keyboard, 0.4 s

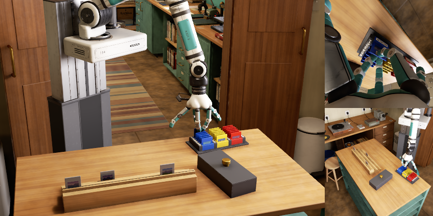R 158 786 1710, 4 99 -13, 100 -3 6, 148, tips 0 -119 127, 7 -2 145, 69 95 129, -5 9 147, -9 -3 147. Base. Camera 858, 0 38 93, 100 0 0

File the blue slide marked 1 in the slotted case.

> z3 index 8 -2 3 ring -5 7 3 little -9 -4 3
